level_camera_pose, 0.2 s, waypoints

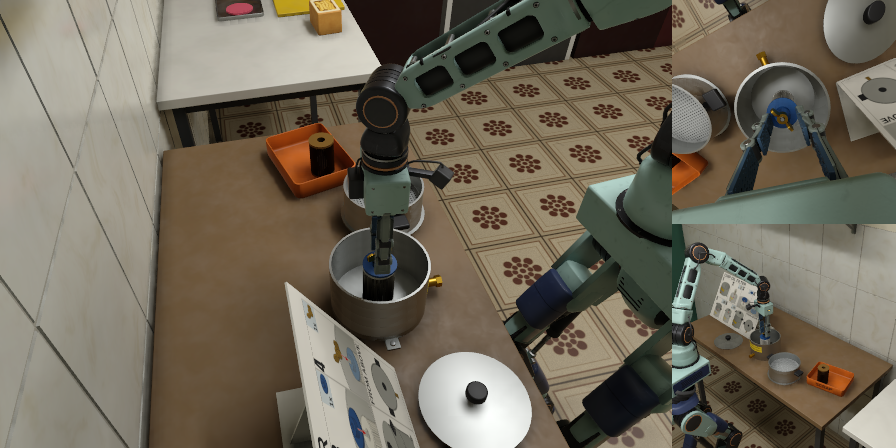R 53 625 576, 0 100 -1, 6 -1 -100, 42. Camera 761, -2 70 72, 100 3 0
R513656394500600499506499400042

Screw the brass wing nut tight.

R513656394500600499512499401062
